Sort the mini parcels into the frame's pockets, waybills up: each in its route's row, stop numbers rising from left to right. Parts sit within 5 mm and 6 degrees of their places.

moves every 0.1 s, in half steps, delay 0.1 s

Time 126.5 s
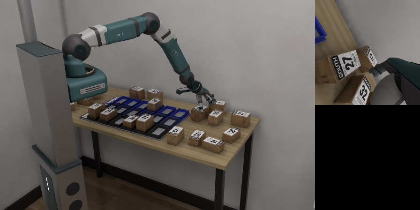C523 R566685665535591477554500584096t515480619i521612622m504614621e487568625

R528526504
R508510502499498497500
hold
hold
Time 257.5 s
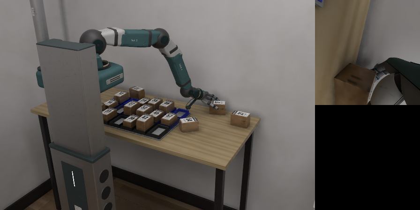C523 R578694697583554486516500599076t515501624i521593626m504592625e497584653

R500468500508506507500i500499500
R502442501517512514500t500495500i500505500m500505500
R506434501535524528500t500485498i500515497m500517498
R508444498550536542500t500480495i500519494m501520496
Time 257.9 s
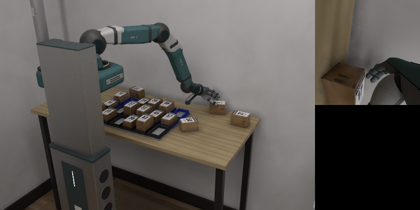C523 R578685698575565487525489596089t515495624i521599625m504599625e497574653

R511460497558544548500i500514495
R510474499558546548500
R508484498556548547500m500502499
R508490498556548547500
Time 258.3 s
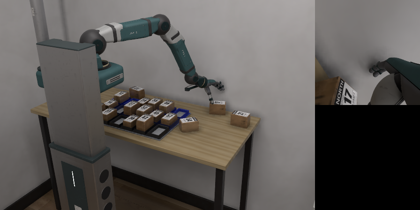C523 R579680698546589499561469573096t515480619i521613620m504613621e498566650

R509494496557550545500
R507498495556552543500
R506498494556554543500
R506500494555554542500
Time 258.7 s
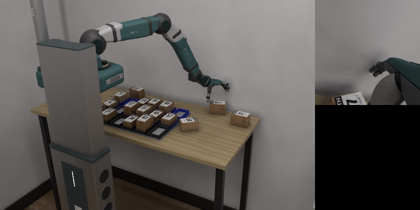C523 R579679698521595525591472532096t515480619i521613620m504614621e499566648

R506502494555554542500
R504504493552554538500
R503504495544546531500
R502504497530534524500
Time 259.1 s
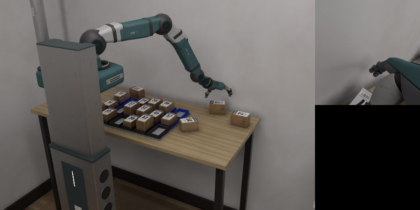C523 R579679698510584553599495489096t515480619i521613620m504614621e500566647

R501502498516518513500
hold
hold
R500498500501500498500
